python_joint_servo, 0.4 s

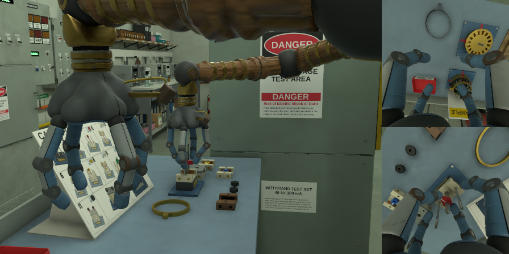R joints 37 75 -92 93 75 -89 44, 714 -148 946, 0 0 -100, 98 22 0, 29, tips 0 -23 179, 61 0 179, 2 26 180, -61 0 179. L joints 87 84 -86 113 86 -96 4, 539 541 1079, 0 0 -100, -93 37 0, 99, tips 0 59 179, 60 0 179, 0 -59 179, -59 0 179. Torso joints 388. Camera 154 1022 1274, 42 -89 -17, -91 -42 -2
right.servo_j([0.653, 1.314, -1.608, 1.630, 1.311, -1.550, 0.766])
right.gripper.move(0.029)
right.move_thumb(0.000, -0.023, 0.179)
right.move_index(0.061, 0.000, 0.179)
right.move_middle(0.002, 0.026, 0.180)
right.move_ring(-0.061, 0.000, 0.179)
left.servo_j([1.514, 1.474, -1.501, 1.977, 1.507, -1.671, 0.072])
left.gripper.move(0.099)
left.move_thumb(0.000, 0.059, 0.179)
left.move_index(0.060, 0.000, 0.179)
left.move_middle(0.000, -0.059, 0.179)
left.move_ring(-0.059, 0.000, 0.179)
torso.move(0.388)

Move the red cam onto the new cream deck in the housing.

right.servo_j([0.651, 1.278, -1.645, 1.605, 1.273, -1.508, 0.756])
right.gripper.move(0.014)
right.move_thumb(0.000, -0.018, 0.177)
right.move_middle(0.002, 0.018, 0.177)
left.servo_j([1.514, 1.475, -1.500, 1.977, 1.508, -1.672, 0.072])
left.move_middle(0.000, -0.060, 0.179)
left.move_ring(-0.060, 0.000, 0.179)
